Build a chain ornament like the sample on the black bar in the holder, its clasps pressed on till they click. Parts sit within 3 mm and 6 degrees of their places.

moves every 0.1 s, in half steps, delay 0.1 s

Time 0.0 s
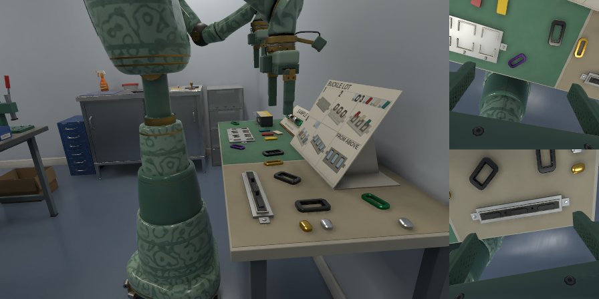C518 R526528404500600500510500400110e467439380 L530507512500600501511501401110e472470551

hold
R500504500 L500504500e507502511
R500516500e498520500 L500516500e512512519
R498532502e496538500 L498532502e510530513
R498546500e498548502 L498546500e503542506
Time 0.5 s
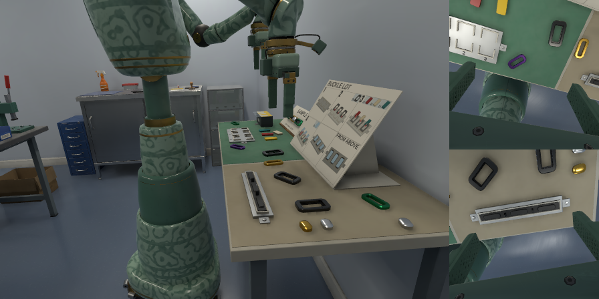C518 R526532404499600500510500401110e467443380 L530511512500600501511501401110e474473553

R500550500e500550504 L500552500e500544504
R500548500e500548502 L500548500e500542502
R500540500e498544500 L500540500e500542500
R500540500e498544500 L498542500e500544500
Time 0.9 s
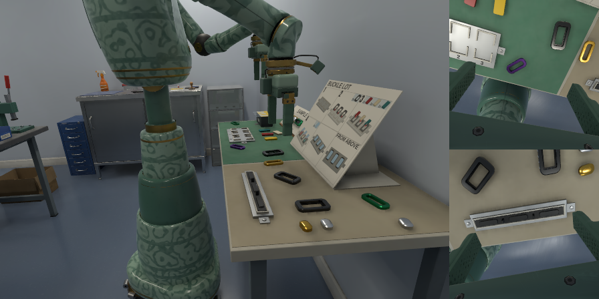C518 R526541404499600500510500401110e467451381 L530520512500600501511501401110e474480554

R498540500e500542500 L498542500e500544500
R498540500e500542498 L500538502e500544500
R500530500e498538496 L500530500e502542496
R500518500e498526496 L500518500e502532496
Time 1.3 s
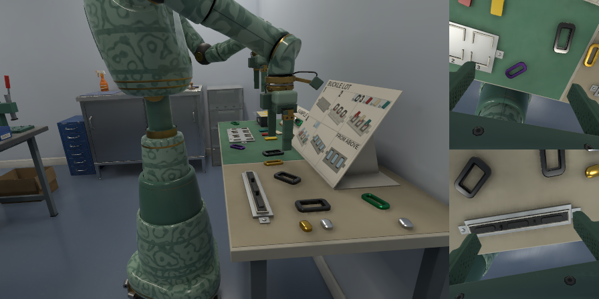C518 R526550404499600500510500400110e466461380 L530529512500600501511501401110e474490554

hold
hold
hold
hold
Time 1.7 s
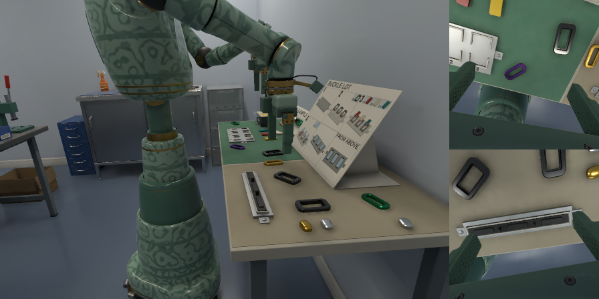C518 R526551404500600500510500401110e466464380 L530530512500600501511501401110e474494553

hold
B500499497
B501496487
B503491473
B504487459
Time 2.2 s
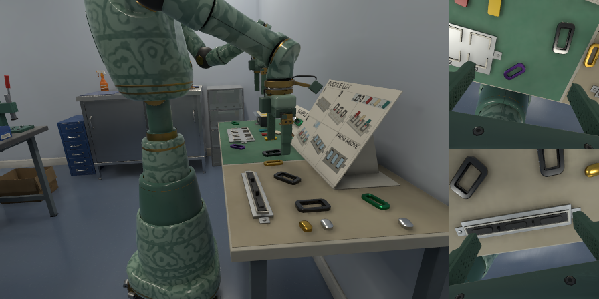C518 R524551402500600500508500400110e464464379 L530530510500600501509501400110e475494552

B505484447
B506481437
L498498500 B507478431
B507476426
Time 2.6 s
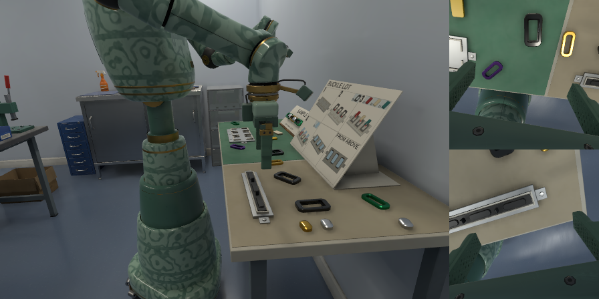C518 R511552382500600500493500400110e447464368 L533530487500600501494501400110e484494538

B506477426
B506477429
B506479434
B506482443
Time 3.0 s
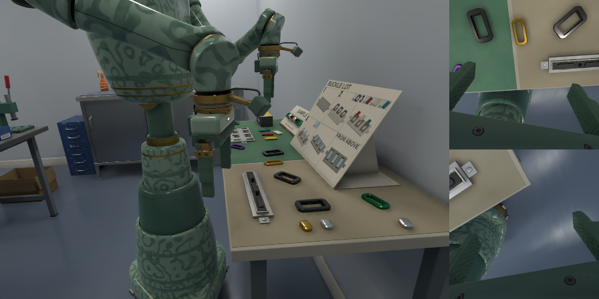C518 R485552357500600501472500404110e420464357 L529530455500600501472501404110e493494514

B505485453
B503489467
B502494481
hold
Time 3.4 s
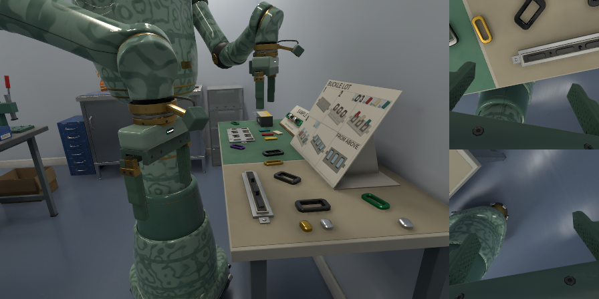C518 R464552343500600501458501409110e400464353 L523530433500600501458501409110e496494497

hold
hold
hold
hold
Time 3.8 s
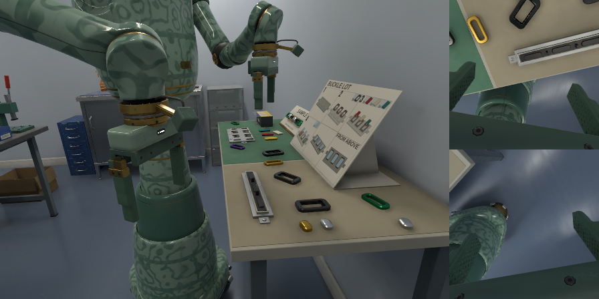C518 R464551343500600500457500410110e400464353 L523530433500600501458501409110e496494497

hold
R500498502
hold
hold
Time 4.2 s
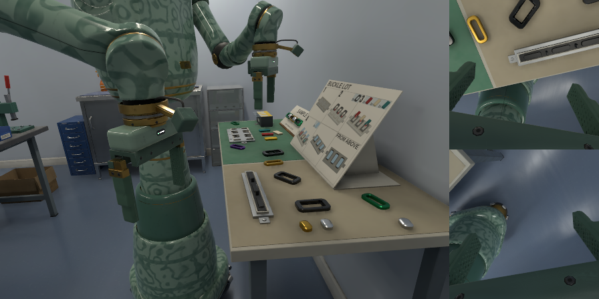C518 R464552343500600500457500410110e400464353 L523530433500600501458501409110e496494497

hold
L499504526500502500460
L498510557500504500460
L497516581500508500460
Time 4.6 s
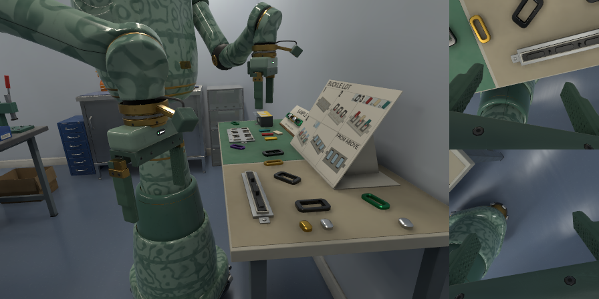C518 R464552343500600501457500410110e400464353 L523531437500600501457501410078e496495499

L497520597500512500482
L496522605500514500500e510528608
L496522607502516500500e526514620
L496522609502516502500
